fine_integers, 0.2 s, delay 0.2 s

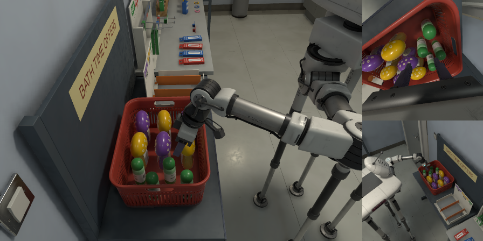R 745 23 222, 28 -18 -94, 55 83 0, 56. Base. Camera 908 552 839, -22 -70 -68, -95 33 -2
74547,2342,22200,8156,26928,-1329,5619,0,0,0

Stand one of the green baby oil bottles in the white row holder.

75735,1563,18059,8159,26924,-1328,5619,4,4,0
